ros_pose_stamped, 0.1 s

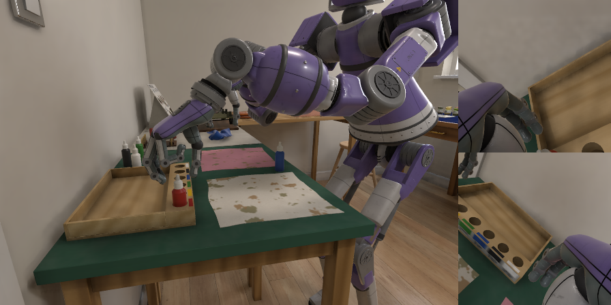R 518 -70 145, 2 -1 -100, 100 -2 2, 67, tips 15 4 124, 24 85 126, 6 88 125, -10 40 66. L 711 183 99, 1 0 -100, -100 7 -1, 43, tips 15 -18 124, 24 -76 125, 6 -76 125, -10 -41 65. Base. Camera 797 637 259, -38 -89 -26, -92 40 -3
right_pose: {position: {x: 0.5176, y: -0.0697, z: 0.1449}, orientation: {x: 0.716, y: 0.698, z: 0.004, w: 0.010}}
right_gripper: {position: 0.0671}
right_thumb: {thumb_x: 0.0152, thumb_y: 0.0045, thumb_z: 0.1243}
right_index: {index_x: 0.0240, index_y: 0.0848, index_z: 0.1256}
right_middle: {middle_x: 0.0058, middle_y: 0.0884, middle_z: 0.1253}
right_ring: {ring_x: -0.0101, ring_y: 0.0402, ring_z: 0.0665}
left_pose: {position: {x: 0.7112, y: 0.1835, z: 0.0989}, orientation: {x: -0.681, y: 0.732, z: -0.002, w: 0.002}}
left_gripper: {position: 0.0431}
left_thumb: {thumb_x: 0.0149, thumb_y: -0.0181, thumb_z: 0.1245}
left_index: {index_x: 0.0242, index_y: -0.0762, index_z: 0.1255}
left_middle: {middle_x: 0.0059, middle_y: -0.0762, middle_z: 0.1255}
left_ring: {ring_x: -0.0101, ring_y: -0.0405, ring_z: 0.0655}
base: {forward: 0.0000, left: 0.0000, turn_left: 0.000}

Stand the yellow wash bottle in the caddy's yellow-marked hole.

right_pose: {position: {x: 0.5449, y: -0.1131, z: 0.1417}, orientation: {x: 0.728, y: 0.685, z: 0.014, w: 0.019}}
right_gripper: {position: 0.0457}
right_thumb: {thumb_x: 0.0152, thumb_y: 0.0172, thumb_z: 0.1243}
right_index: {index_x: 0.0237, index_y: 0.0772, index_z: 0.1256}
right_middle: {middle_x: 0.0058, middle_y: 0.0773, middle_z: 0.1253}
right_ring: {ring_x: -0.0101, ring_y: 0.0402, ring_z: 0.0664}
left_pose: {position: {x: 0.6958, y: 0.1928, z: 0.1219}, orientation: {x: -0.690, y: 0.724, z: -0.002, w: 0.001}}
left_gripper: {position: 0.0429}
left_thumb: {thumb_x: 0.0150, thumb_y: -0.0178, thumb_z: 0.1245}
left_index: {index_x: 0.0241, index_y: -0.0762, index_z: 0.1255}
left_ring: {ring_x: -0.0101, ring_y: -0.0405, ring_z: 0.0652}
base: {forward: -0.0001, left: -0.0002, turn_left: 0.000}
